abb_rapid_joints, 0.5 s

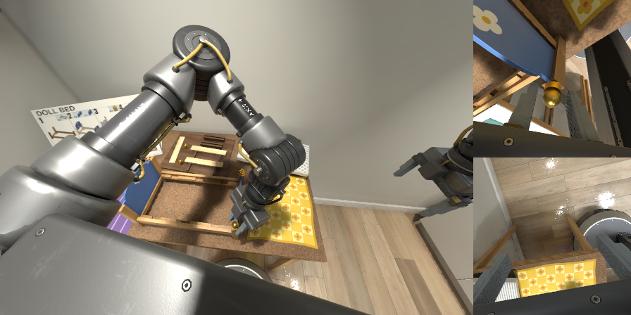R joints 127 54 -125 117 -78 17 47, 450 -397 243, 0 0 -100, -98 -18 0, 110. L joints 105 -9 -113 122 -65 24 -8, 270 60 136, -30 30 -91, -71 -71 0, 36. Torso joints 727. Base. Camera 124 20 638, 62 17 -77, 26 -97 0
T_ROB_R: MoveAbsJ [127.4,54.4,-125.0,116.8,-77.6,17.1,47.4], vmax, fine, tool0;
T_ROB_R: g_MoveTo 110.0;
T_ROB_L: MoveAbsJ [104.5,-8.7,-112.6,122.1,-64.8,24.4,-7.9], vmax, fine, tool0;
T_ROB_L: g_MoveTo 36.1;
Set_torso [726.6];
Set_base [0.0,0.0,0.0];

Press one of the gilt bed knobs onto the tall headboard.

T_ROB_R: MoveAbsJ [127.3,54.1,-124.9,116.6,-77.6,17.3,47.5], vmax, fine, tool0;
T_ROB_L: MoveAbsJ [109.8,-0.6,-111.7,125.0,-64.5,27.5,-6.2], vmax, fine, tool0;
Set_torso [725.8];
Set_base [-0.1,0.0,0.0];
